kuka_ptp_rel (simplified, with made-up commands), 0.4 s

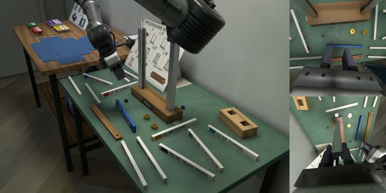R joints 49 28 -63 103 56 -101 153, 478 -112 1065, -1 0 -100, -100 0 1, 26. L joints 52 23 -114 111 16 -74 96, 324 35 902, 39 -11 -92, -27 -96 0, 30. Torso joints 551. Camera -94 -813 1337, 46 73 -50, 85 -53 1

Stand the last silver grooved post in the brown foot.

R: PTP_REL {A1 0.45, A2 0.32, A3 -1.07, A4 0.49, A5 0.21, A6 0.94, A7 0.94}
R: GRIP(0.0)
L: PTP_REL {A1 0.05, A2 0.10, A3 -0.01, A4 0.23, A5 0.03, A6 -0.13, A7 0.01}
SET_torso({t1 -0.9})
